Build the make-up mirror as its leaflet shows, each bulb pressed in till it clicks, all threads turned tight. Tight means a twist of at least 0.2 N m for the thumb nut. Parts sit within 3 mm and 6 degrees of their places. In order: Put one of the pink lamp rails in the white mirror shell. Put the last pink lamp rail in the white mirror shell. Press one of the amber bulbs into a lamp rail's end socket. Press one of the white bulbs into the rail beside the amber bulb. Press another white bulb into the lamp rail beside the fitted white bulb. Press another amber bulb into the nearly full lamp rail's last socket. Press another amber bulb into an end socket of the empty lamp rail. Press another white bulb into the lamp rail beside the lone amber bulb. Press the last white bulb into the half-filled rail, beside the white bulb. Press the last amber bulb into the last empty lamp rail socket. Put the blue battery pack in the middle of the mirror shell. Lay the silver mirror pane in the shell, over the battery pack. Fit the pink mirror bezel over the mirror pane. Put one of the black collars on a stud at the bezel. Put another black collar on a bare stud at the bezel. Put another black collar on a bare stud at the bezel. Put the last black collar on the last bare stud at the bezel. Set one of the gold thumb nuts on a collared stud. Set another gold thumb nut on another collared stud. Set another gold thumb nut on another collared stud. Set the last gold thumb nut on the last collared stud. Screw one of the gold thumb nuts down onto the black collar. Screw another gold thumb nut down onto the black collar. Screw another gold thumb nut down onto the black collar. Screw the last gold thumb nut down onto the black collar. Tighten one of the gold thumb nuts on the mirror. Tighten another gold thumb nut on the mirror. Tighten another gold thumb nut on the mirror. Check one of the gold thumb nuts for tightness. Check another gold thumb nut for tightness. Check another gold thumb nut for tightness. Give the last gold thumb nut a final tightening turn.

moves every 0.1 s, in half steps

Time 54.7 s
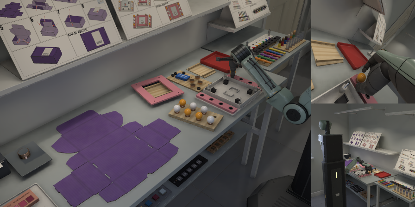C535 R596695604506596527525472593026t519525649i520587650m508553586r487549579e643690506

Rm499500503
hold
Rm500500502
R500494498
R500478498m500500501
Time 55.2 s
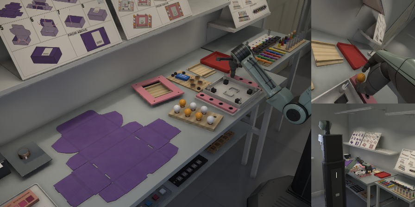C535 R596694604506596527525472593026t519525649i520587650m508553589r487548579e643689506

R496464491500498500500
R484462466500492500500
R471470437500484500500
R461484415500478500500
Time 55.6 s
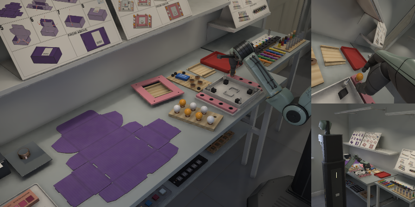C535 R591687594504596528517471594026t519525649i520587650m508552589r487548579e642690504

R458496402498476500500
R454500399498474500500
R454502399500474500500
R454502399498476500500
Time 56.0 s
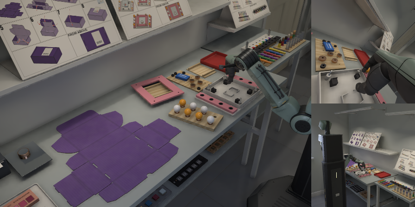C535 R582687572499596529499471596026t519525649i520587650m508552589r487548579e646693494

R454502399498474500500
R454502399498474500500
R456502400498474500500
R454500399498474500500
